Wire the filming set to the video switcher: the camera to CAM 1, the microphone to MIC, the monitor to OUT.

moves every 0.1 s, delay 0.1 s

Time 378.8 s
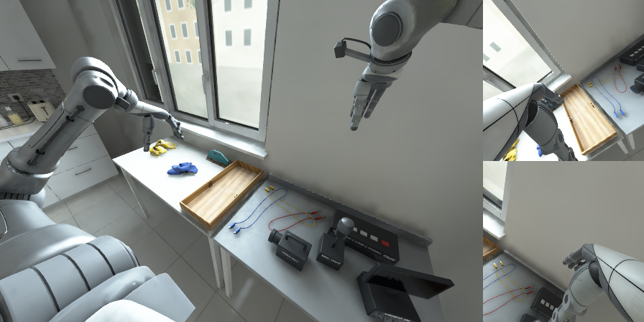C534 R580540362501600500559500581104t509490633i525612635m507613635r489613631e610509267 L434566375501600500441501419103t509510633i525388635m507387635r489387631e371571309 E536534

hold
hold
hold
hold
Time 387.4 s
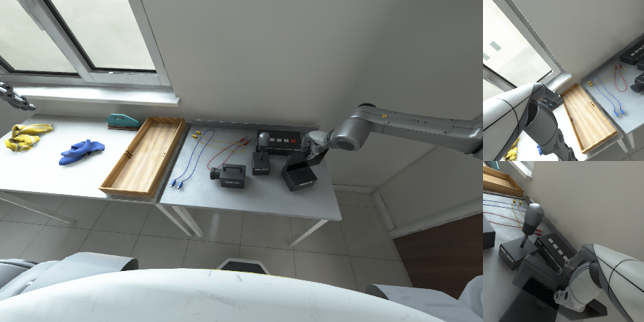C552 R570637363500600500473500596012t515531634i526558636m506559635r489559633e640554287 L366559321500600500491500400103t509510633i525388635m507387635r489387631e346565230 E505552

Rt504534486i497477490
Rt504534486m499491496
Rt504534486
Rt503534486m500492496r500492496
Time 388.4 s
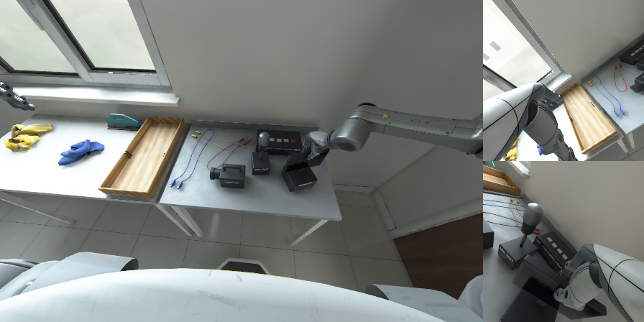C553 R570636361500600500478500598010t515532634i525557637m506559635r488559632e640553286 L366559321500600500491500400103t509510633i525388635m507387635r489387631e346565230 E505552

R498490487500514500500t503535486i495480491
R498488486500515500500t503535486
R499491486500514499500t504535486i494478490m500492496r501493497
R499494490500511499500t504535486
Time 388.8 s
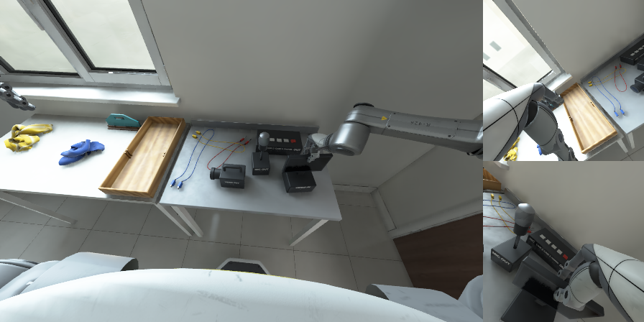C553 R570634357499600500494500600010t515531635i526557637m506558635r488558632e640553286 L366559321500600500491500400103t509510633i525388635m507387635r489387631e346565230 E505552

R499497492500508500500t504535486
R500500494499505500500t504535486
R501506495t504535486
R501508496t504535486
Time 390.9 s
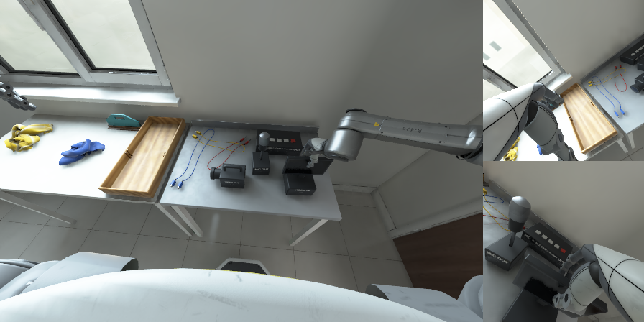C552 R570637355500600500507500600036t514523634i525575635m507575635r489575631e640556287 L366559321500600500491500400103t509510633i525388635m507387635r489387631e346565231 E505552

Rt499496500
Rt500499500i500502500
R501497499t500502500
R501487499
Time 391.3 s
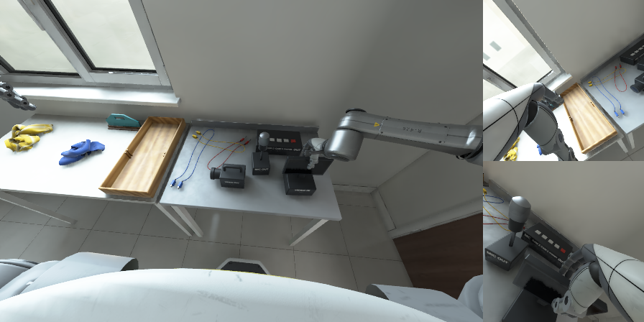C552 R570637355500600500507500600048t513517634i525582635m507581635r489582632e640556287 L366559321500600500491500400103t509510633i525388635m507387635r489387631e346565231 E505552

R501475499t500502500
R500468498
R501469499
R500480499
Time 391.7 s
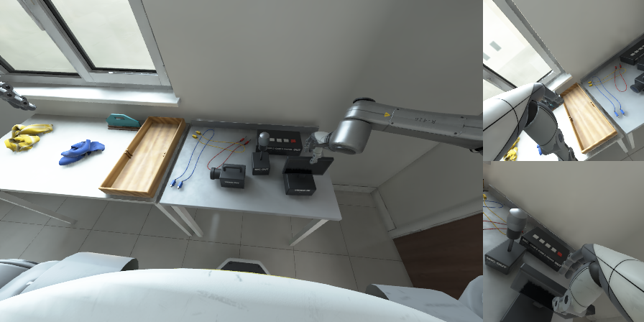C552 R570627355500600500507500600046t514520634i525582635m507582635r489582632e641551286 L366559321500600500491500400103t509510633i525388635m507387635r489387631e346565231 E505552

R501492499
hold
hold
hold
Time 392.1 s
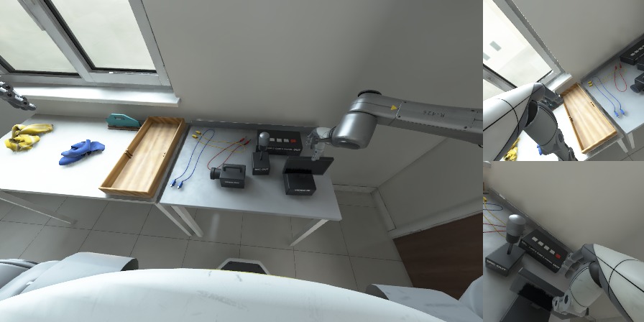C552 R570623355500600500507500600046t514520634i525582635m507582635r489582632e641548286 L366559321500600500491500400103t509510633i525388635m507387635r489387631e346565231 E505552

hold
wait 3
R492488504t499496500i500504500m500504500r500504500
R480476510500499500500t499493500i500507500m500507500r500508500
R469469517500498500500t498490500i500510500m500510500r500510500
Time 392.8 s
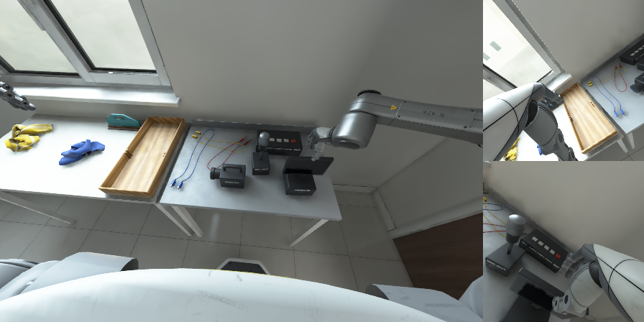C552 R569622355500600500507500600047t513519634i525583635m507583635r489583632e640548287 L366559321500600500491500400103t509510633i525388635m507387635r489387631e346565231 E505552

R461470521500497500500t499491500i500509500m500509500r500509500
R456476524500497500500
R454483525501497500500
R453491526501497500500
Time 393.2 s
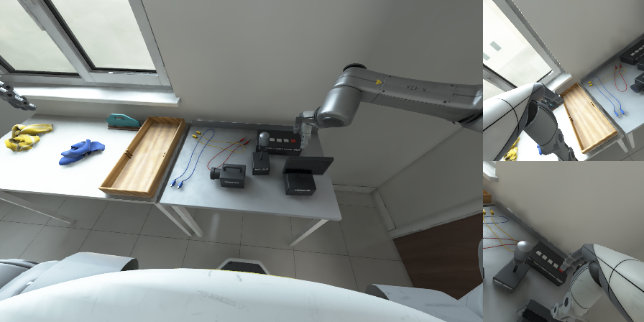C552 R554611364500600500504500600069t512509634i525594635m507594635r489594632e631545299 L366559321500600500491500400103t509510633i525388635m507387635r489387631e346565231 E505552

R454499525501497500500
R458507522501497500500
R465512518501498500500
R474514513
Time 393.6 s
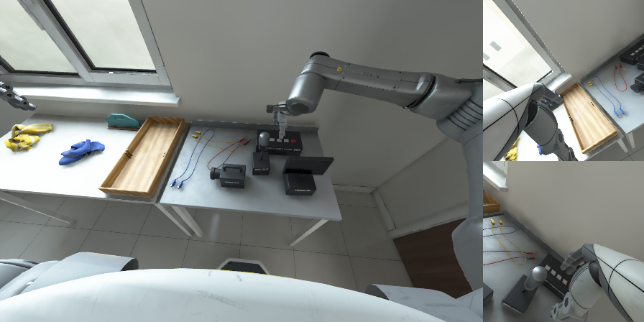C552 R535610374500600500500500600070t512508634i525594635m507594635r489595632e615548313 L366559321500600500491500400103t509510633i525388635m507387635r489387631e346565231 E505552

R481514510501499501500
R488512507
R491510504501499500500
R496506502
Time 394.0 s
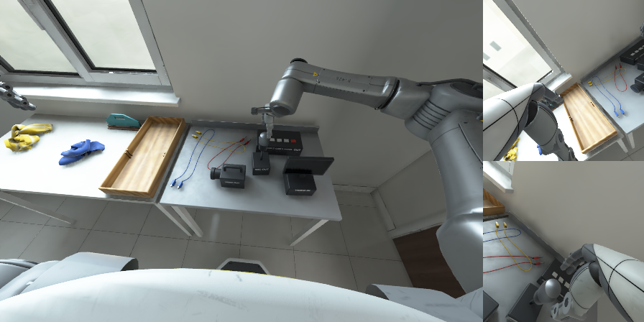C552 R525616379500600500498500600070t512508634i525594635m507594635r489595632e606552319 L366559321500600500491500400103t509510633i525388635m507387635r489387631e346565230 E505552

hold
R501499499500500501500
hold
hold
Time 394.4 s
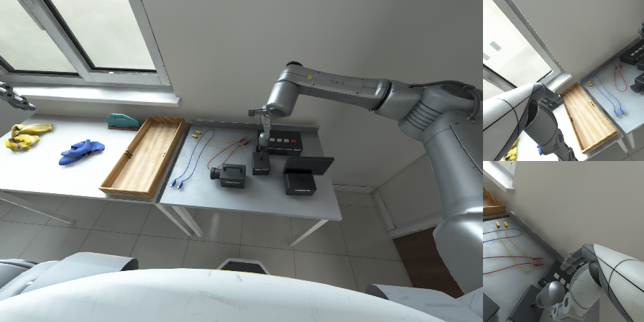C552 R524617380500600500498500600070t512508634i525594635m507594635r489595632e605553320 L366559321500600500491500400103t509510633i525388635m507387635r489387631e346565230 E505552

hold
hold
R501508499
R502517500
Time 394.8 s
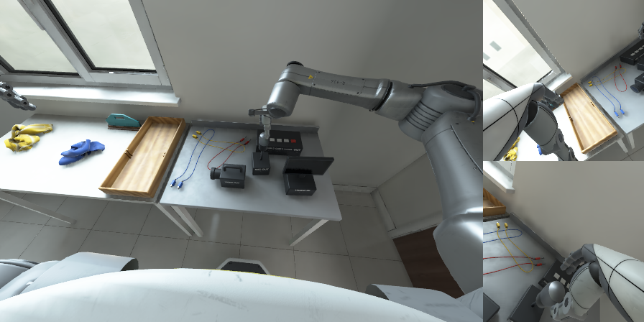C552 R524617380500600500498500600070t512508634i525594635m507594635r489595632e605553320 L366559321500600500491500400103t509510633i525388635m507387635r489387631e346565231 E505552

R502522500
R502520500
R502519500
R501518499
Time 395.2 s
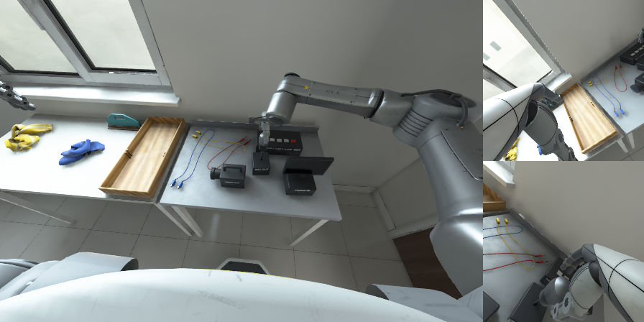C552 R524626381500600500498500600070t512508634i525594635m507594635r489595632e604557319 L366559321500600500491500400103t509510633i525388635m507387635r489387631e346565230 E505552

R501517499
R501515499
R502509499
R501503499
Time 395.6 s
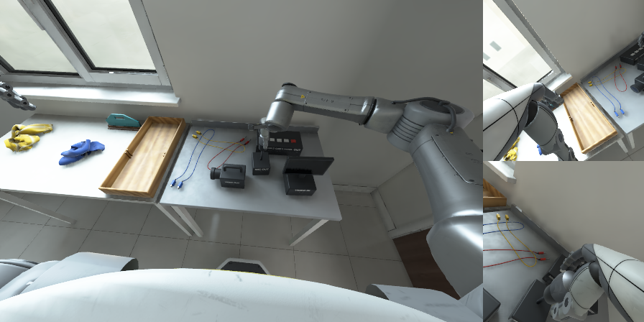C552 R524633381500600500498500600070t512508634i525594635m507594635r489595632e603562319 L366559321500600500491500400103t509510633i525388635m507387635r489387631e346565231 E505552

hold
R501499498t500502500i500498500m500498500r500499500
Rt501505500i500495500m500495500r500496500
Rt501505500i500495500r500495500
Rt501504500i500495500m500495500r500495500
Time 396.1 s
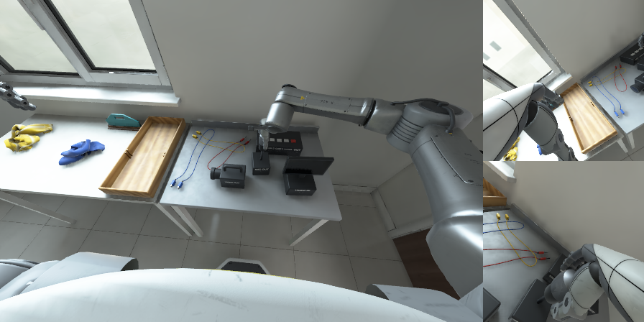C552 R524634381500600500498500600066t512510634i525592635m507592635r489593632e603562319 L366559321500600500491500400103t509510633i525388635m507387635r489387631e346565231 E505552

Rt501504500i500495500m500495500r500495500
Rt501504500i500495500m500495500r500495500
Rt501504500i500495500m500495500r500495500
Rt501504500i500495500m500495500r500495500
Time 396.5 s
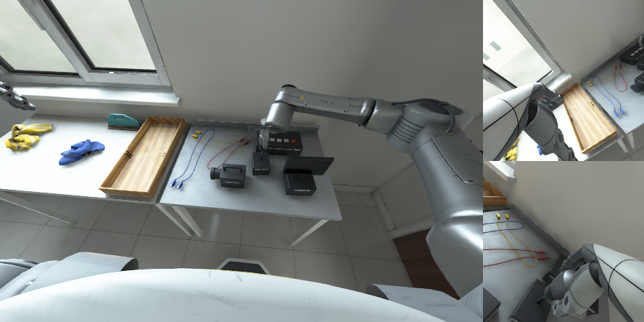C552 R524634381500600500498500600054t513515634i525585635m507586635r489587632e603562319 L366559321500600500491500400103t509510633i525388635m507387635r489387631e346565231 E505552

Rt501504500i500495500m500496500r500495500
Rt500499500i500495500m500496500r500494500
Ri500495500m500496500r499494500
Ri500495500m500496500r499494500
